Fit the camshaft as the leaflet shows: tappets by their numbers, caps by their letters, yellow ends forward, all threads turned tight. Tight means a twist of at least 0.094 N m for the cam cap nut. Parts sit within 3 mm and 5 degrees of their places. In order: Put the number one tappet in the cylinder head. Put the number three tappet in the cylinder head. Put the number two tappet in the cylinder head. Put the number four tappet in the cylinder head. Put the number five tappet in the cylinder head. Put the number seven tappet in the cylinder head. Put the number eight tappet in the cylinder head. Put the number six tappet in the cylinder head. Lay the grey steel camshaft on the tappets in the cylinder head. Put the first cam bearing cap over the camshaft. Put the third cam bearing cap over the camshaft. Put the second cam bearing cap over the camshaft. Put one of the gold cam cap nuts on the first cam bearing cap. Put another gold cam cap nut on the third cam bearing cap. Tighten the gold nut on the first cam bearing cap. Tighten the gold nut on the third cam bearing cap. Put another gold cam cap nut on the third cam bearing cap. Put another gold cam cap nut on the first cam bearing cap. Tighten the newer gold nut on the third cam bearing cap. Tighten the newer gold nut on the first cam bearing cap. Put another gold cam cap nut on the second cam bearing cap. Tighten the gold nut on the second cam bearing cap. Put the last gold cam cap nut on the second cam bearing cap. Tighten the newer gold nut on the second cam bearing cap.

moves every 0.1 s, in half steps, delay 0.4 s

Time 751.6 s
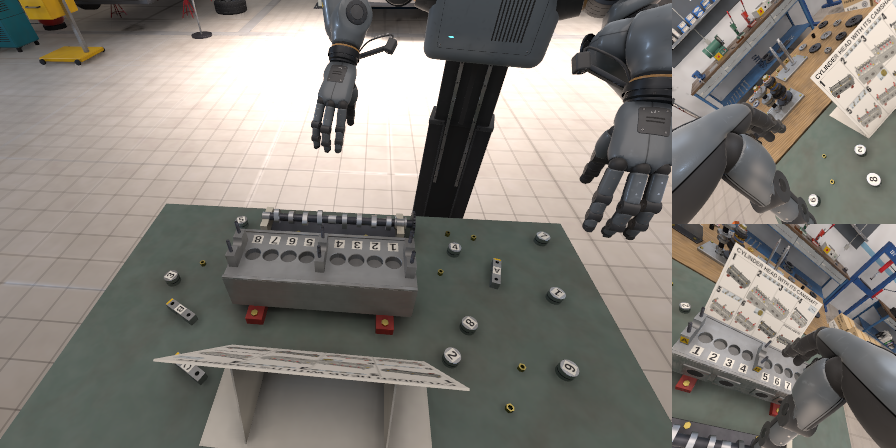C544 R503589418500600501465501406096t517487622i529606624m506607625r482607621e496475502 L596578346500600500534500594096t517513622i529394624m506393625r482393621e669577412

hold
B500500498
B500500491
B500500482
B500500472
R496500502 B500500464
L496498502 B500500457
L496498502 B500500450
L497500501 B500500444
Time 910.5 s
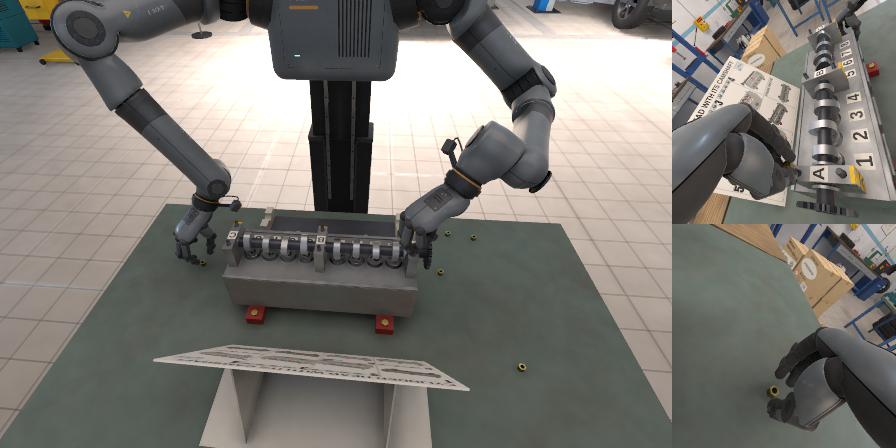C544 R408666399500600500426500433025t517526623i525568624m506568624r487540567e391538415 L540620364500600499589500545004t517465623i524443625m506446625r486457556e611577444

L500506500
hold
Rt500499501
L500502500
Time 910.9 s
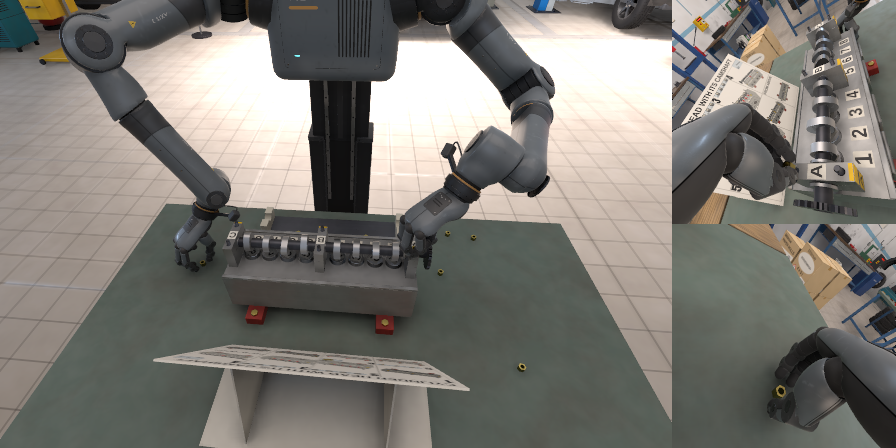C544 R407671398500600500424500435025t517526623i525568624m506568624r487540567e393542414 L540622364500600500589500545004t517465623i524443625m506446625r486457556e610577444

hold
hold
hold
R502504501t500504500i500496500m500496500
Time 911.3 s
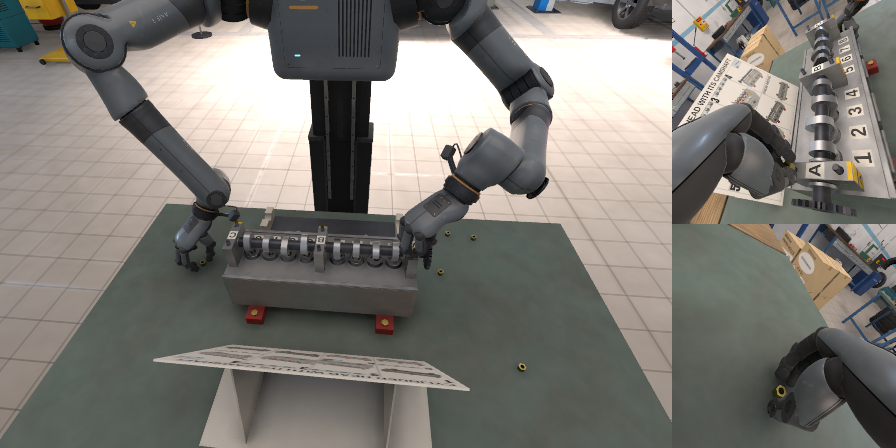C544 R407672398500600500424500435025t517526623i525568624m506567624r487540567e393542414 L540623364500600500590500545004t516465624i524443625m506446625r486457556e610578444

R502502501 L500504500
Rt500505500i500496500m500496500
R500500500t501505500i500496500m500496500 L500504500
Rt501506499i500496500m500496500 L501504498501506498500
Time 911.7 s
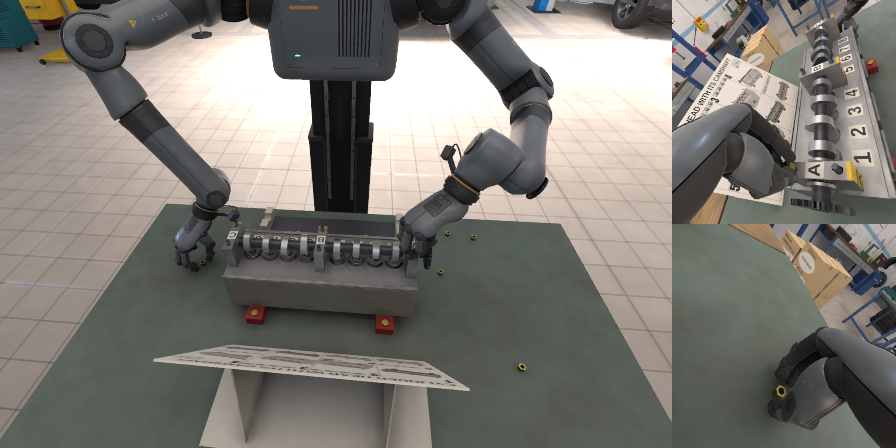C544 R407671398501600500424501435024t516527624i525568624m506567624r487540567e392542414 L540623364500600500590500545004t516465624i524443625m506446625r486457556e610578444

Rt500505500i500496500m500496500 L501504498501512498500
Rt500505500i500496500m500496500 L501504498500522500500
Ri500495500m500496500 L503504499500534500500
Rt500499500i500501500m500495500 L503504499500562500500
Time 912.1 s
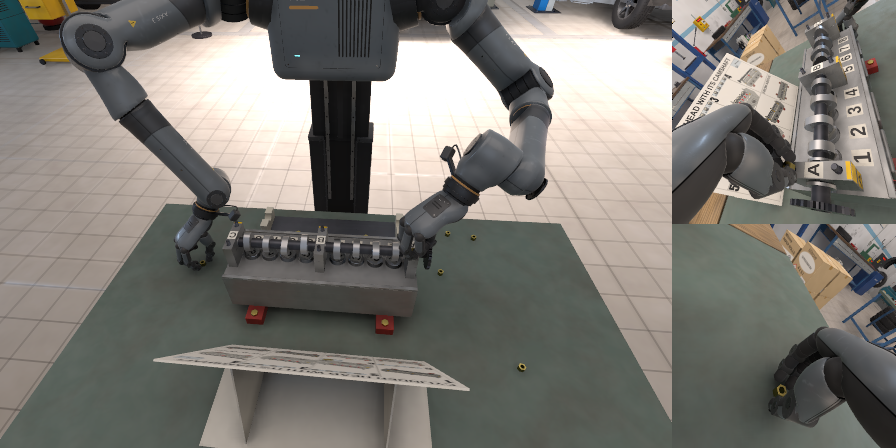C544 R407671398500600500424500435016t516530624i525563624m506563624r487540567e393542414 L540624364500600499590501545004t516465624i524443625m506446625r486457556e610578445

Ri500501499m500498500 L503504499501590498500
Rt501507498i500497499r500500499 L503504499501604498500
Rt501512497i499494499m500499499r500500497 L504504498502606501500e460490411
Rt501510497i500495499 L504504498502606501500
